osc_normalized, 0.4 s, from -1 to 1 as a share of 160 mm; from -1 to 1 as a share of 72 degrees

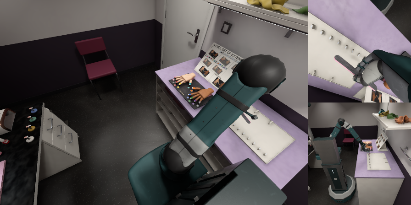R 103 -570 135, -9 -93 -35, 23 32 -92, 12, tips 14 32 124, 20 58 125, 4 59 125. Base. Head -29 52. Camera 6 136 781, 54 -30 -78, -49 -87 0

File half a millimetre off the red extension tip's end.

[-0.003, -0.001, 0.006, 0.000, 0.000, 0.000, 0.99, 0.010, -0.001, -0.004, 0.000, 0.000, 0.000, 0.000, 0.000, 0.000, 0.000, 0.000, 0.108, 0.000, 0.000]
